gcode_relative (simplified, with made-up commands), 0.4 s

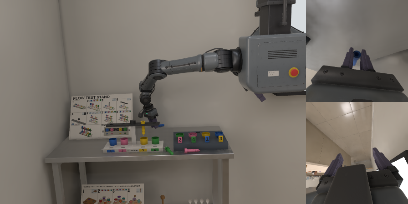R 214 -22 255, -11 -57 -81, 98 -18 0, 94. L 440 599 53, 20 -25 -95, 79 61 0, 24. Camera -1440 618 606, 98 -1 -20, -2 -100 -5

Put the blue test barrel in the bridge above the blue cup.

T2 G91 G1 X-30.5 Y29.0 Z27.5 A7.7 B5.3 C-12.6 S19.5
